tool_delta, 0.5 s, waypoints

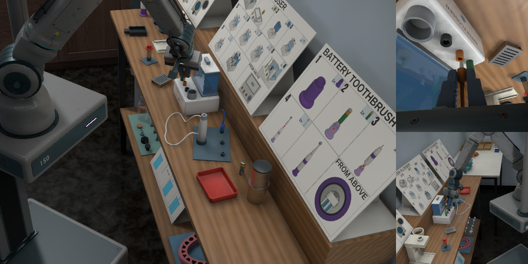R 28 901 1420, 10 87 49, -98 -1 21, 12. Base. Camera 1811, 5 63 78, 100 -8 0

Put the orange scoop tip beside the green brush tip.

R502498503503501499488 B500500500
